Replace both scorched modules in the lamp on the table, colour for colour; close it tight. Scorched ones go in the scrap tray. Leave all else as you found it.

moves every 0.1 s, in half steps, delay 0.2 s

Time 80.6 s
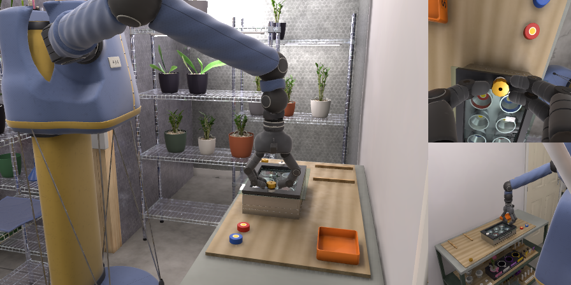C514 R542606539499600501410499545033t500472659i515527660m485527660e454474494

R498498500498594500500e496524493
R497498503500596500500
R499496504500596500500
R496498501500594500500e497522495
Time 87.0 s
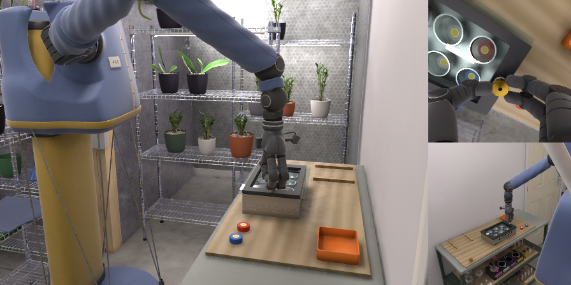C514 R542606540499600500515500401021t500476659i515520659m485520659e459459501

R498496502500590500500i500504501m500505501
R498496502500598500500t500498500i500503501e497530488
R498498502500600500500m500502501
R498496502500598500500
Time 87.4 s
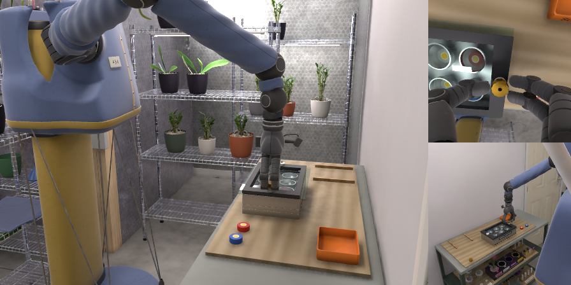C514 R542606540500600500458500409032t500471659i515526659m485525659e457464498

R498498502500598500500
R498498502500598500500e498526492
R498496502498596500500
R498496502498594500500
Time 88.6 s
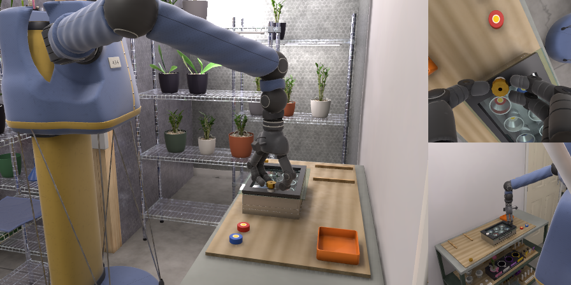C514 R542606539500600501453499588033t500471659i515527660m485527660e452481491

R499496504500594500500
R498498502500594500500e500518498
R498496500498594498500
R497496503498594498500
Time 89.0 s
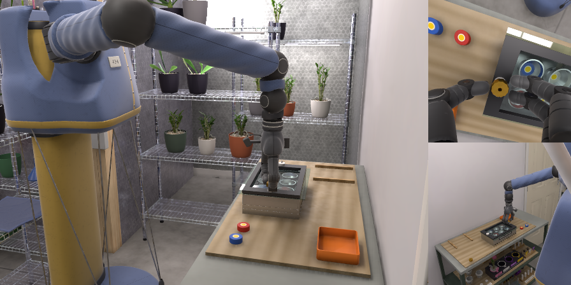C514 R542606540500600501523499597033t500471659i515527660m485527660e451485490

R497498505500594500500
R498496502500594500500e500518498
R498498502500594500500
R499496504500594498500
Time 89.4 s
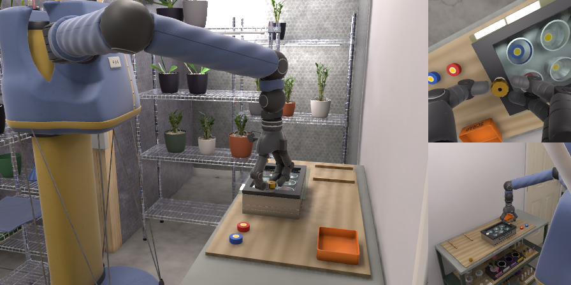C514 R542606540500600500582500558033t500471659i515527660m485527660e451489489

R498496502500594498500e497518497
R498496502500594500500
R498498502500566500500
R498498502500528500500
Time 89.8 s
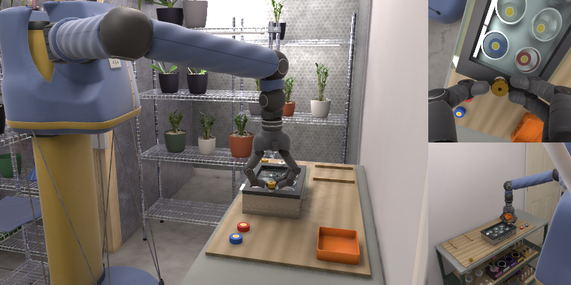C514 R542606540500600500598500481033t500471659i515527660m485527660e450492489

hold
hold
Rt500507500i500494500m500494500
Rt500513500i500488500m500488500
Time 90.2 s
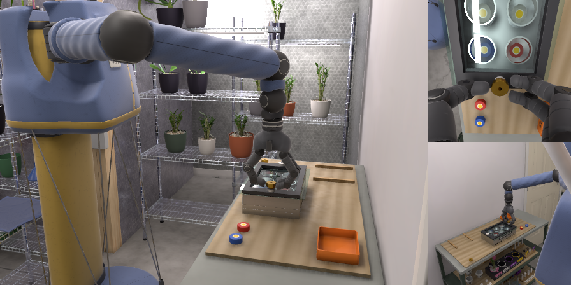C514 R542606540500600500595500469032t500472659i515526660m485527660e450493489

Rt500501500i500499500m500499500
Rt500501498i500501499m500501499
Rt500504496i500500497m500500497
Rt500508495i500496497m500495497
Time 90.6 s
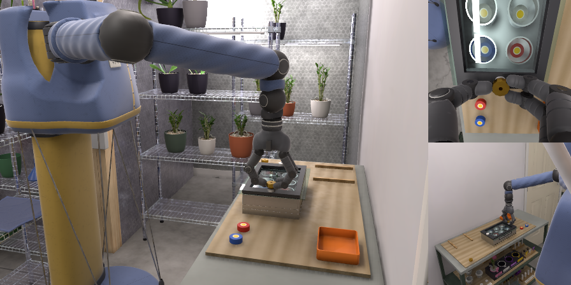C514 R542606540500600500595500469024t500476658i515522659m485522660e450493489

Rt500507496i500496498m500496498
Rt500508497i500495499m500495499
R500494502500488500500t500508497
R500494502500452500500t500508497i500495499e502492502
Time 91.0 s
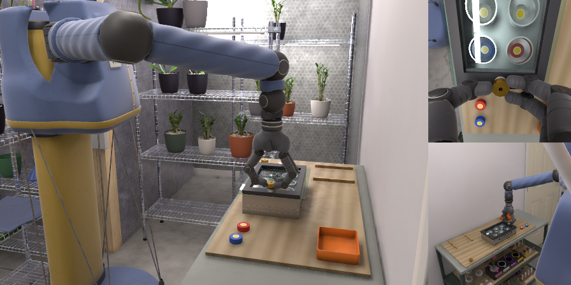C514 R541606540500600500595500469019t500478657i515520658m485519658e450493489

R500496502500418500500t500509497i500495499m500495499
R500496502500406500500e505484505
R501496504500404500500t500509496i500494498
R501496504500402500500
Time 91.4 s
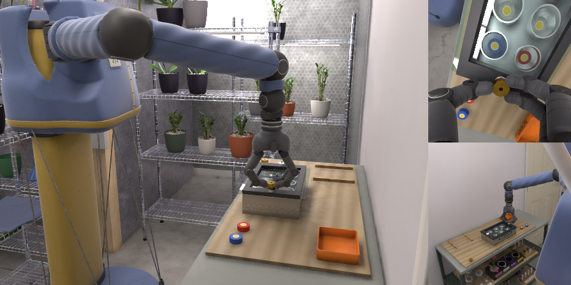C514 R541606539501600500596499528018t500479658i515519659m485518659e450490489

R501496504500402500500e505484505
R501496504500402500500
R499496504498404500500
R499496504498402500500e508482506
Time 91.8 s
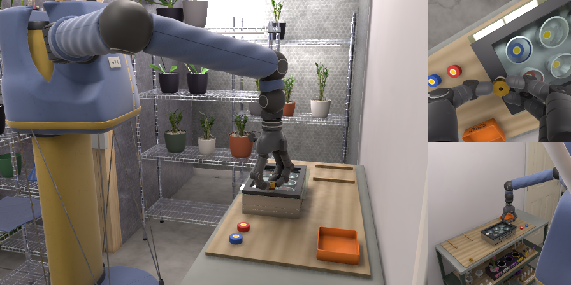C514 R542606539501600501553499585018t500479658i515519659m485518659e450487489

R499496506500402502500
R499496506500402502500
R497496505500402500500e508482508
R497496505500404500500
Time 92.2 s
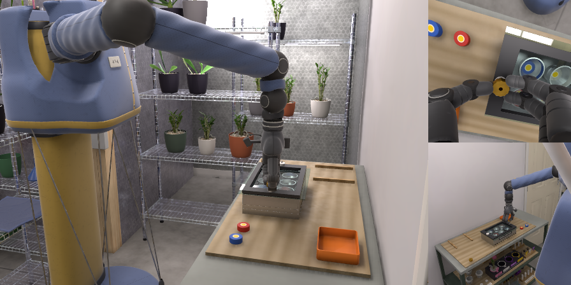C514 R542606539500600501490499600017t500479658i515519659m485518659e452483491

R497498505500402500500
R497498505500404500500e508482508
R497496505500404500500
R495496505498402500500
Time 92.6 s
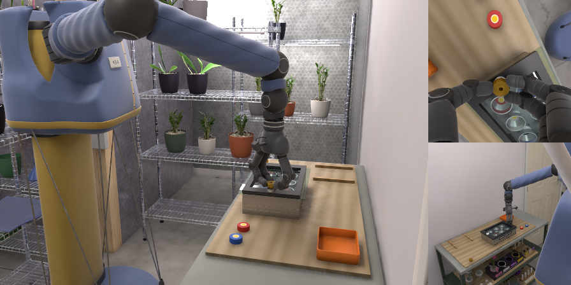C514 R542606539499600501421499561017t500479658i515519659m485518659e453478492

R495498503500404498500e508480510
R497498503500404500500
R495496503500402500500
R496498501500404500500e508480510
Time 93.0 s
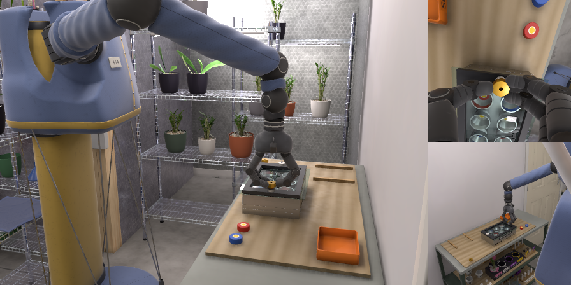C514 R542606540499600500400499492017t500479658i515519659m485518659e455473495

R496498501500404500500
R496498501500404500500
R496498501500404500500e507480511
R496498501500400500500
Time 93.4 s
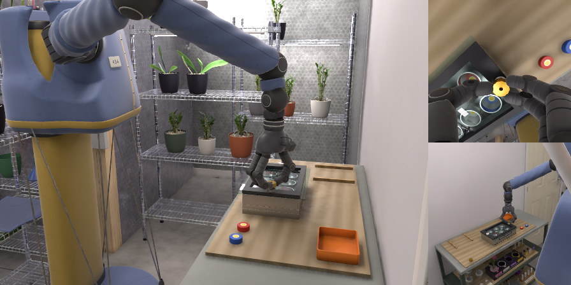C514 R542606540499600500425499434017t500479658i515519659m485518659e456468497

R498498500500400500500e510474516
R498498500500400500500
R498498500500402500500
R500498498500432500500
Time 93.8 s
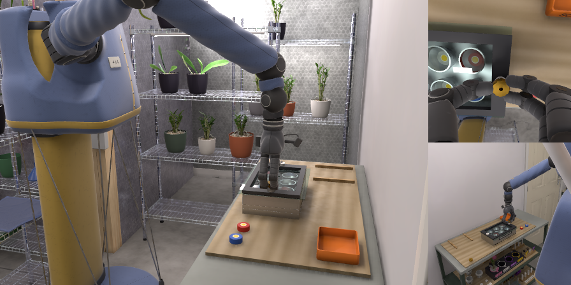C514 R542606540499600499490499400017t500479658i515519659m485518659e458461500

R500498500500474500500
hold
hold
R500496500t500505498i500497499m500497499
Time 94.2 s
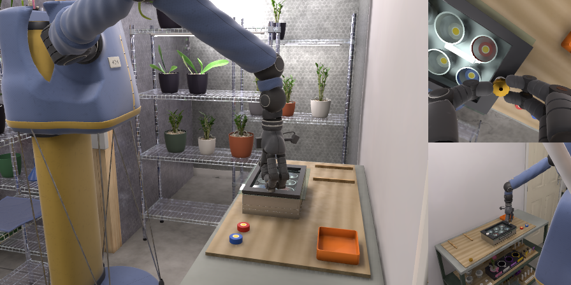C514 R542606540500600499520499402017t500479658i515519659m485518659e459459501

R500496500500504500500t500501500i500499500m500499500e498516492
R500496500500506500500t500499500i500501500m500501500
R500498500500508500500t500498500i500503500m500503500
R500498502500524500500t500497500i500504500m500504500
R500496502500546500500t500495500i500506500m500507500
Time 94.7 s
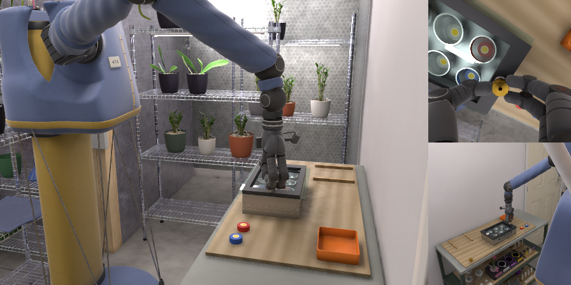C514 R542606540500600499517499401021t500476659i515520659m485519659e458460500

R498496502500570500500i500505501
R497496503500590498500m500504501
R498496502500598498500i500502501e495532487
R498496502500600500500
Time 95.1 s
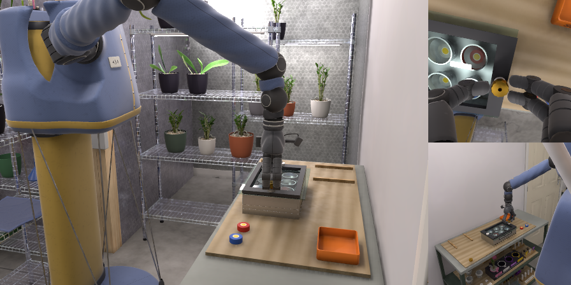C514 R542606540499600499467499406032t500472659i515526660m485526659e457465498

R498498502500598500500
R500498502500598498500e496526491
R498498502500598500500
R498496502500596500500
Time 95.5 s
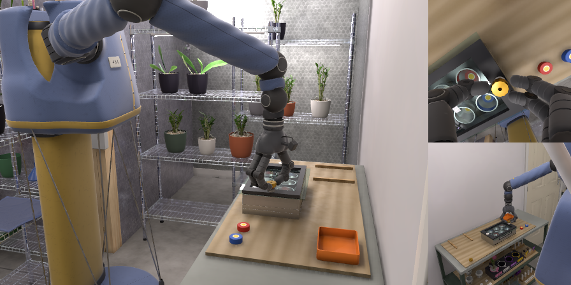C514 R542606540499600500411500455033t500471659i515527660m485527660e455471495

R498496500500594500500
R498498502500592500500e496524493
R498498502500594500500
R498496502500594498500
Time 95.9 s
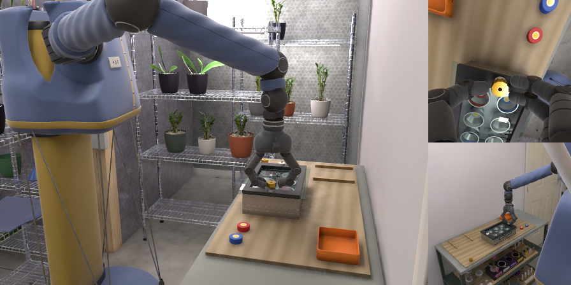C514 R542606539499600501403499525033t500471659i515527660m485527660e454476493

R497496503498594500500e496524493
R497496503500594500500
R498498502500594500500
R496498501500596500500e497524495
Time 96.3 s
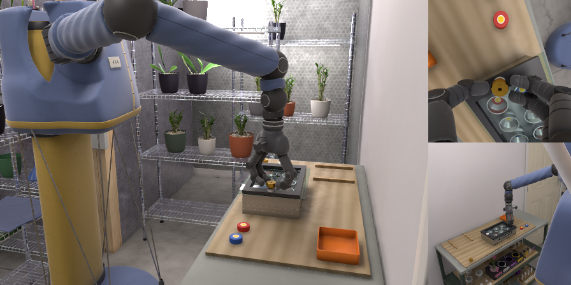C514 R542606539500600501452499588033t500471659i515527660m485527660e452481491

R498498502500594500500
R498496502500594500500e500518498
R497498503500594500500
R498496502500594498500
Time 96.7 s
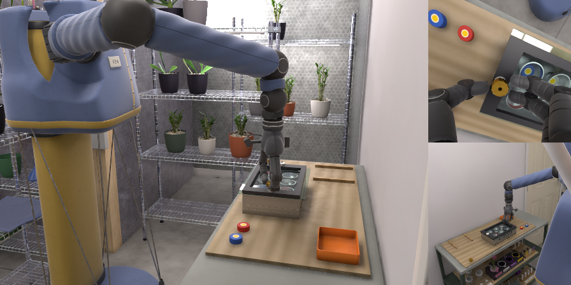C514 R542606539500600501522499597033t500471659i515527660m485527660e451485490

R498496502498596500500e502520500
R498496502500594500500
R499498504500594498500
R497498503500596500500e500516498
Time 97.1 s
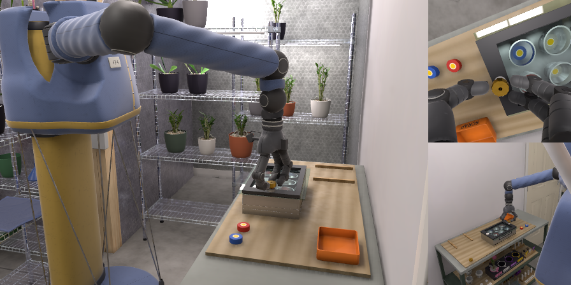C514 R542606540501600500576499565033t500471659i515527660m485527660e450489489

R497496505500594500500
R499496504500592500500
R498498502500594500500e500518498
R498498500500566500500
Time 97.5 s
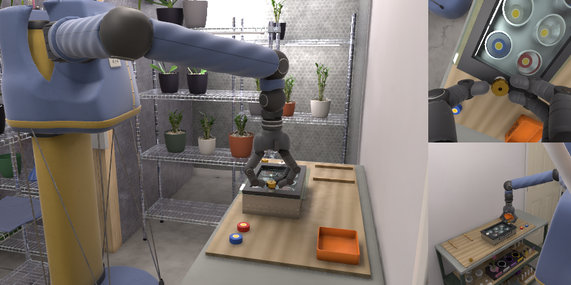C514 R542606540500600500600500498033t500471659i515527660m485527660e450493489

R498496502500526500500
hold
R499496504498500498500
hold
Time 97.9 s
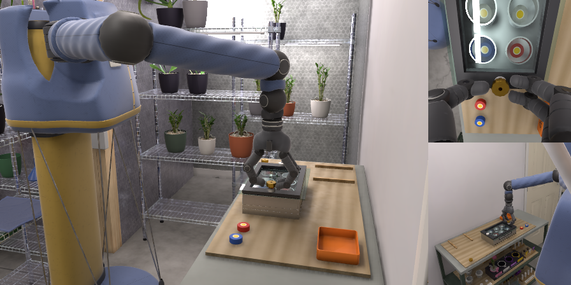C514 R542606540500600500595500469033t500471659i515527660m485527660e450494489

R498496502500500500500
hold
Rt500503500i500498500m500498500
Rt500511500i500490500m500490500
